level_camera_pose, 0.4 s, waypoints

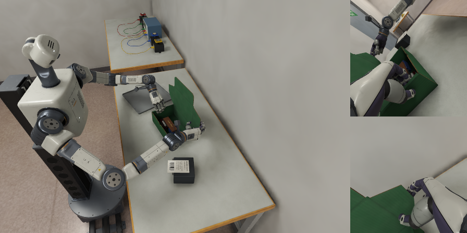R 119 833 815, 18 27 95, 98 1 -19, 50, tips 15 14 124, 24 79 125, 6 79 125, -10 40 67, -22 39 59. L -116 928 1032, 23 96 -14, -30 20 93, 8, tips 15 -35 125, 21 -59 125, 4 -57 126, -13 -57 122, -27 -59 109. Base. Camera 1807, 0 69 73, 100 0 0
R530708454518527595598501481050t500500500i500500500m500500500r500500500l500500500 L471732508523596486470520593008t500500500i500500500m500500500r500500500l500500500 B500500500

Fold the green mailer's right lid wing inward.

Rm499500500l501499501 L471732508523596486470520593000t504468485i499515494m500507496r500503500l500503500
